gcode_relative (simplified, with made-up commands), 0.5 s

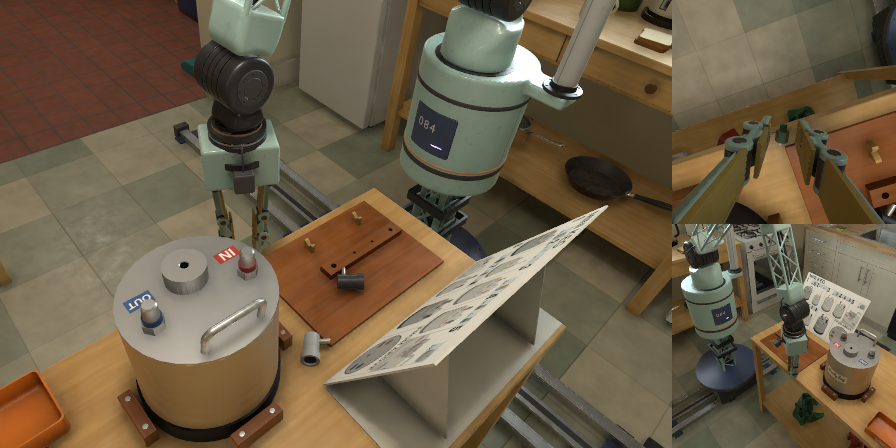R 736 27 40, 0 0 -100, -89 45 0, 34. Camera 1094 581 720, -54 -49 -69, -73 68 9

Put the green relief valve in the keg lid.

G91 G1 X0.3 Y0.4 Z-12.8 A-0.3 B0.3 C0.3 S33.6
